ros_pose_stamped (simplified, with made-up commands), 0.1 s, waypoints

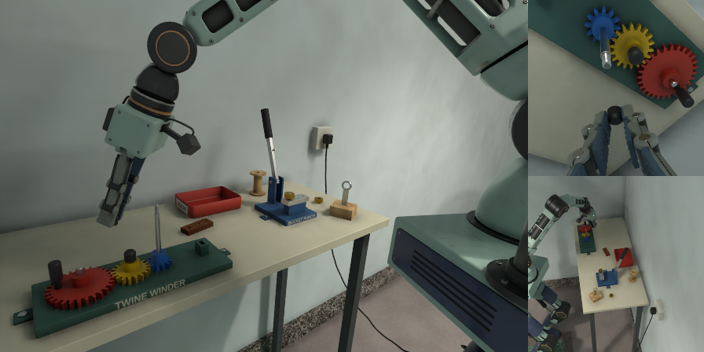R 259 583 109, 10 37 -92, -97 24 -1, 17. Camera -257 454 316, 93 -23 -27, -23 -97 5
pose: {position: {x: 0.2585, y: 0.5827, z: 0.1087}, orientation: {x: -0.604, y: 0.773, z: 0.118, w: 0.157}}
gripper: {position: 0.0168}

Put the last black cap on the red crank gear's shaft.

pose: {position: {x: 0.2302, y: 0.5923, z: 0.1082}, orientation: {x: -0.625, y: 0.756, z: 0.126, w: 0.153}}
gripper: {position: 0.0100}
